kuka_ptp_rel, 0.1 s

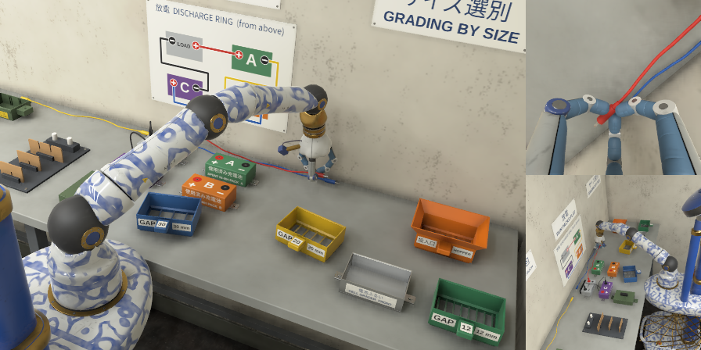R joints 22 60 -9 43 7 65 -36, 667 -313 891, 18 -10 -98, 98 13 17, 8, tips 0 -15 131, 9 7 131, -8 7 131. Torso joints 473. Base. Camera -572 -617 1690, 79 30 -54, 39 -92 6

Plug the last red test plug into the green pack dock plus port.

PTP_REL {A1 0.07, A2 -0.70, A3 0.06, A4 0.34, A5 0.14, A6 0.40, A7 0.14}
GRIP(0.1)
SET_middle({middle_x -1.0, middle_y -0.9, middle_z 0.1})
